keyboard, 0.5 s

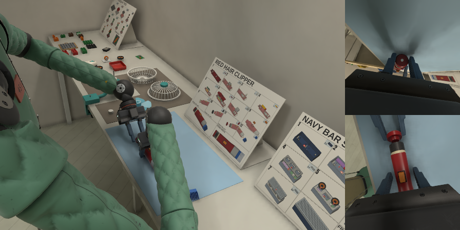R -68 759 927, -18 93 33, 88 0 47, 56. L -118 764 1021, 33 71 -62, 88 0 47, 34. Camera 785, 1 54 84, 100 -3 0

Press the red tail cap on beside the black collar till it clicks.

R> f3 w1 x30 L> x9
